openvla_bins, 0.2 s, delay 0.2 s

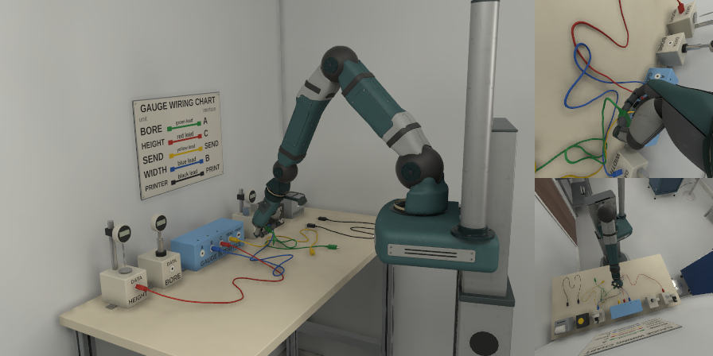R 6 172 1673, 18 61 77, -81 53 -23, 3, tips 18 34 106, 20 61 108, 6 45 63. Base. Camera 626, -3 -98 -22

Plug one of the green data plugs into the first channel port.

101 133 108 128 100 111 0 128 128 128 128 128 128 128 128 128 128 128 128
